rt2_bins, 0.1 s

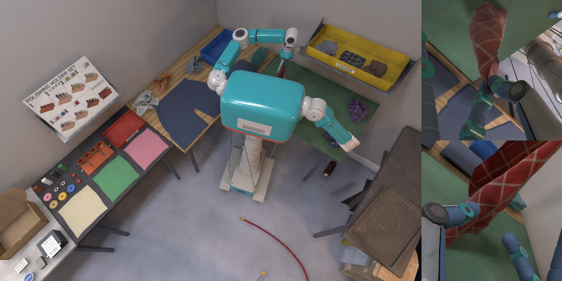R 328 -175 986, 49 86 -14, 87 -50 0, 36, tips 0 -25 123, 96 0 109, 0 25 123, -96 0 109. L 397 -55 1192, 1 1 -100, -24 -97 -1, 0, tips 0 3 124, 83 0 119, 0 -5 127, -83 0 119. Base. Camera -792 -85 2350, 40 22 -89, 35 -93 -8

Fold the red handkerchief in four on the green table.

0 128 128 128 128 128 128 181 128 128 128 128 128 128 128 128 128 128 128 128 128 128 128 128 128 137 255 128 128 128 128 128 128 128 128 128 128 128 128 128 128 128
